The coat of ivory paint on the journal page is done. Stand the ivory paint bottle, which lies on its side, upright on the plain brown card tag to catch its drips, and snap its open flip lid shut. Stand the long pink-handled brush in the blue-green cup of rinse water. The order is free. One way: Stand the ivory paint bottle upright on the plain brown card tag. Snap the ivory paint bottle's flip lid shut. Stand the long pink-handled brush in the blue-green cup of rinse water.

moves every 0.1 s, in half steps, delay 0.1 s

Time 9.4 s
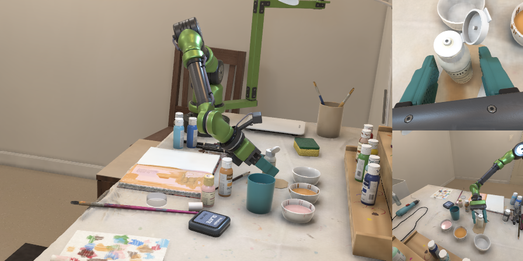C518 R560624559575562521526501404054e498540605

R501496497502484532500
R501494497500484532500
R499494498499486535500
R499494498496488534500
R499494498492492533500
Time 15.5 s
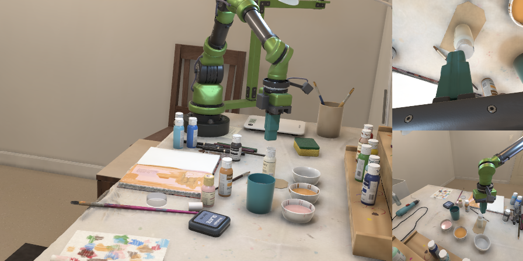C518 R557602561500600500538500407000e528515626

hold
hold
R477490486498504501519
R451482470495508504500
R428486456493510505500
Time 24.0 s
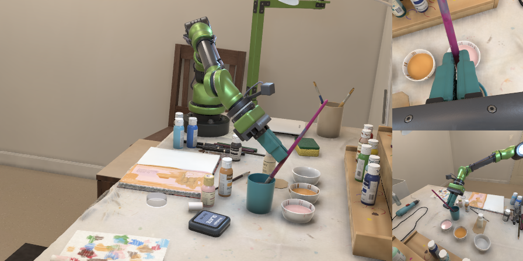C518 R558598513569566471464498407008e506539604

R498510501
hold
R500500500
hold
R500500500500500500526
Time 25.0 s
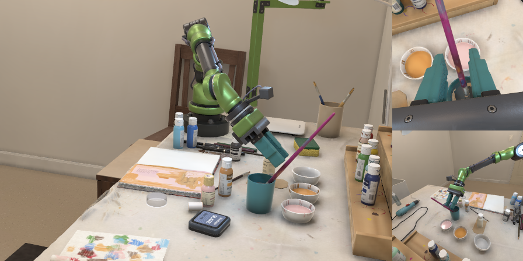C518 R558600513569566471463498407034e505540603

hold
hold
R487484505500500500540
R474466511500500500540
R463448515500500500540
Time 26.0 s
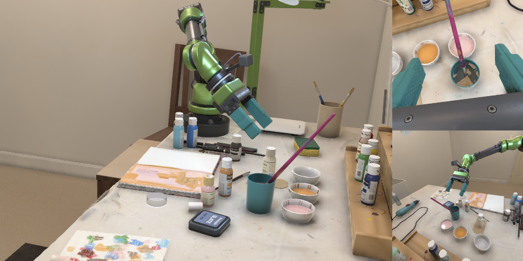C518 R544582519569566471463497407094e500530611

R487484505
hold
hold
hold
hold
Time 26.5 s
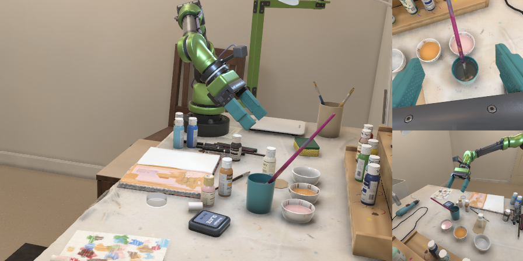C518 R542579520569566471463497407094e499528613

hold
hold
hold
hold
hold
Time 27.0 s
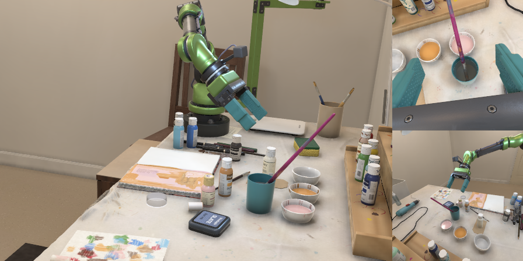C518 R542579520569566471463497407094e499528613

hold
hold
hold
hold
hold
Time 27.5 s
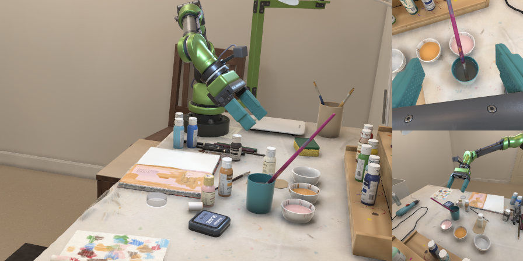C518 R542579520569566471463497407094e499528613

hold
hold
hold
hold
hold
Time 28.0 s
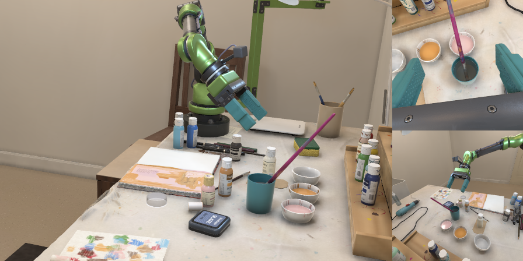C518 R542579520569566471463497407094e499528613

done
